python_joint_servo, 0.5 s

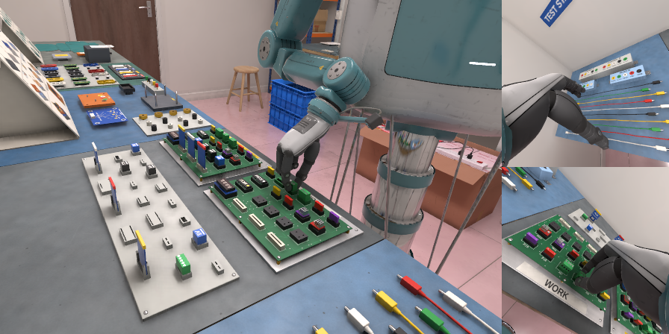R joints -17 28 -40 126 -32 -88 82, 255 -213 31, 3 -3 -100, 81 -58 4, 0, tips 16 36 124, 16 56 125, 6 45 63. L joints 71 32 -64 114 42 -98 67, 490 114 307, 0 0 -100, -100 0 0, 96, tips 15 12 123, 21 -106 124, 4 -106 125. Torso joints 427. Base. Camera 801 -82 356, -82 -33 -47, -40 91 5
right.servo_j([-0.295, 0.481, -0.700, 2.202, -0.564, -1.542, 1.436])
right.gripper.move(0.000)
right.move_thumb(0.016, 0.036, 0.124)
right.move_index(0.016, 0.056, 0.125)
right.move_middle(0.006, 0.045, 0.063)
left.servo_j([1.240, 0.551, -1.114, 1.982, 0.731, -1.703, 1.164])
left.gripper.move(0.096)
left.move_thumb(0.015, 0.012, 0.123)
left.move_index(0.021, -0.106, 0.124)
left.move_middle(0.004, -0.106, 0.125)
torso.move(0.427)
base.move(0.000, 0.000, 0.000)

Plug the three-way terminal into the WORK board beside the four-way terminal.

right.servo_j([-0.285, 0.490, -0.711, 2.200, -0.546, -1.556, 1.439])
right.move_thumb(0.020, 0.067, 0.109)
right.move_index(0.023, 0.026, 0.108)
right.move_middle(0.006, 0.045, 0.062)
left.servo_j([1.243, 0.551, -1.113, 1.982, 0.734, -1.706, 1.164])
torso.move(0.426)
